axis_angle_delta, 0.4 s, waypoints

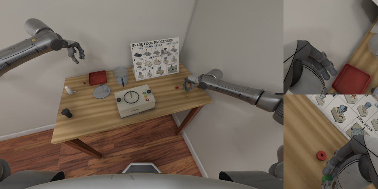R 697 -353 43, 1 0 -100, 85 53 1, 11, tips 16 36 135, 26 63 136, 7 63 136, -10 45 63. L 732 395 283, 0 0 -100, -98 20 0, 33, tips 15 -26 134, 25 -75 135, 7 -75 135, -11 -44 72. Base. Head 0 52. Camera 133 0 686, 62 0 -79, 0 -100 0

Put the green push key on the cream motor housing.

right position: -2.6 9.1 3.9; rotation: 0.07 -0.03 1.00 4.2; gripper: 0.0; thumb: 0.1 1.0 -0.3; index: -0.1 -0.4 -0.1; middle: 0.0 -0.6 -0.2; ring: -0.1 0.1 -0.1
left position: 0.0 0.1 0.0; rotation: -0.89 -0.45 -0.02 0.1; thumb: 0.0 0.0 0.0; index: 0.1 0.1 0.0; middle: 0.0 -0.1 0.0; ring: 0.0 0.0 0.0
base: 0.0 0.0 -0.1
